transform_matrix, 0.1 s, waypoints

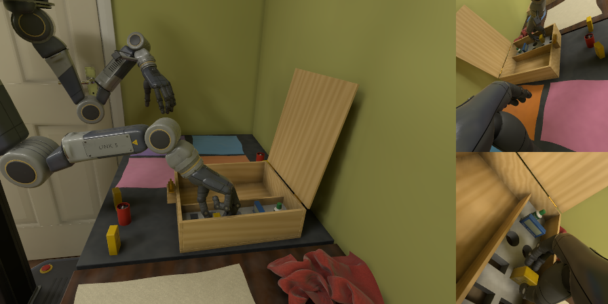R 600 -278 69, 3 -23 -97, 100 2 3, 27, tips 15 26 125, 24 68 126, 6 68 125, -10 40 63, -21 39 58. L 434 182 223, 0 0 -100, -57 82 0, 96, tips 15 12 123, 21 -106 124, 4 -106 125, -13 -107 122, -28 -104 102. Base. Camera 509 -787 469, 19 90 -40, 98 -18 5
right matrix: -0.011 1.000 0.029 0.600 0.974 0.017 -0.226 -0.278 -0.227 0.026 -0.974 0.069; gripper: 0.027; thumb: 0.015 0.026 0.125; index: 0.024 0.068 0.126; middle: 0.006 0.068 0.125; ring: -0.010 0.040 0.063; little: -0.021 0.039 0.058
left matrix: -0.818 -0.575 -0.003 0.434 -0.575 0.818 -0.003 0.182 0.004 -0.001 -1.000 0.223; gripper: 0.096; thumb: 0.015 0.012 0.123; index: 0.021 -0.106 0.124; middle: 0.004 -0.106 0.125; ring: -0.013 -0.107 0.122; little: -0.028 -0.104 0.102
base: 0.000 0.000 0.000

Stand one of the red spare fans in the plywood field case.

right matrix: -0.013 1.000 0.027 0.600 0.972 0.019 -0.236 -0.278 -0.236 0.023 -0.971 0.069; gripper: 0.028; thumb: 0.015 0.024 0.125; index: 0.024 0.069 0.126; middle: 0.006 0.069 0.125; ring: -0.010 0.040 0.065; little: -0.021 0.039 0.059
left matrix: -0.818 -0.575 -0.003 0.434 -0.575 0.818 -0.003 0.182 0.004 0.000 -1.000 0.223
